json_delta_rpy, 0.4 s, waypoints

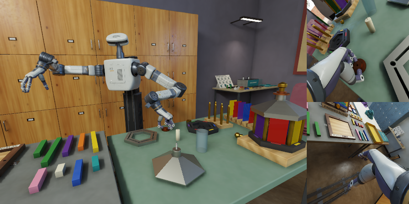R 601 -271 283, 0 0 -100, 100 0 0, 96, tips 15 -12 123, 21 106 124, 4 106 125, -13 107 122, -28 104 102. L 356 493 2, 2 -3 -100, 0 -100 3, 16, tips 17 -25 107, 17 -67 108, 6 -45 62, -10 -42 56, -22 -41 51. Base. Camera 1184 739 368, -91 -36 -21, -36 93 -4

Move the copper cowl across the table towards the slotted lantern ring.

{"right": {"position": {"x": 0.1, "y": 0.2, "z": 0.0}}, "left": {"position": {"x": 0.0, "y": 0.0, "z": -0.6}, "rotation": {"roll": 0.0, "pitch": 0.1, "yaw": 0.0}, "grip": 0.22, "thumb": {"thumb_x": -1.0, "thumb_y": 5.1, "thumb_z": 1.2}, "index": {"index_x": -0.8, "index_y": -4.2, "index_z": 0.1}, "middle": {"middle_x": 0.0, "middle_y": 0.0, "middle_z": -0.1}, "ring": {"ring_x": -0.1, "ring_y": -0.2, "ring_z": -0.3}, "little": {"little_x": 0.5, "little_y": 0.4, "little_z": 0.3}}}
